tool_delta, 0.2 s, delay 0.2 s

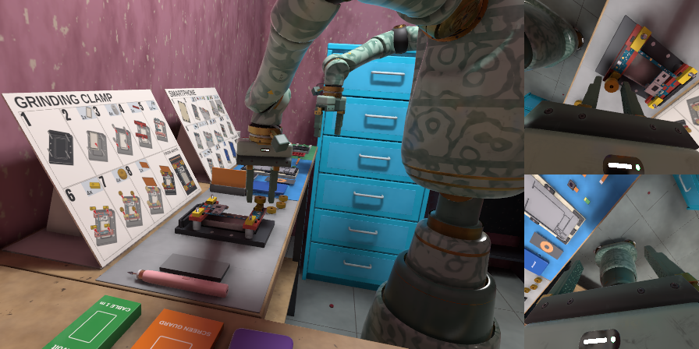R 236 160 1166, 0 100 0, 70 0 71, 110. L 13 242 693, 0 100 0, -99 0 -11, 35. Base. Camera 310, 2 27 96, 100 -7 0

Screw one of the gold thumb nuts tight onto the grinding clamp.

L500501501500500481481 B500500500
